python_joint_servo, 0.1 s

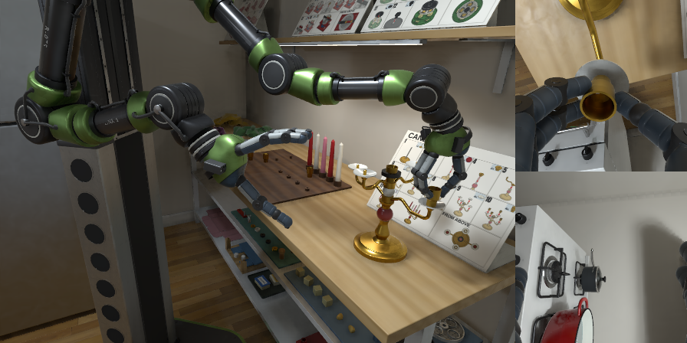R joints 10 -36 141 0 -62 0, 437 -287 342, 97 -18 -14, 14 -2 99, 126, tips 0 -75 146, 12 74 147, -12 74 147. L joints -22 44 51 -24 -66 -135, 724 -3 232, -5 -3 -100, 95 31 -6, 18, tips 0 18 144, 12 -17 145, -12 -17 145. Torso joints 816. Base. Camera 504 -754 535, -23 90 -36, 97 25 0
right.servo_j([0.176, -0.636, 2.463, -0.007, -1.091, 0.006])
right.gripper.move(0.126)
right.move_thumb(0.000, -0.075, 0.146)
right.move_index(0.012, 0.074, 0.147)
right.move_middle(-0.012, 0.074, 0.147)
left.servo_j([-0.385, 0.762, 0.886, -0.421, -1.151, -2.363])
left.gripper.move(0.018)
left.move_thumb(0.000, 0.018, 0.144)
left.move_index(0.012, -0.017, 0.145)
left.move_middle(-0.012, -0.017, 0.145)
torso.move(0.816)
base.move(0.000, 0.000, 0.000)

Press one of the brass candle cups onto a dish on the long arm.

right.servo_j([0.175, -0.636, 2.462, -0.008, -1.090, 0.007])
left.servo_j([-0.384, 0.759, 0.887, -0.421, -1.151, -2.363])
left.gripper.move(0.017)
left.move_thumb(0.000, 0.019, 0.144)
left.move_index(0.012, -0.018, 0.145)
left.move_middle(-0.012, -0.018, 0.145)
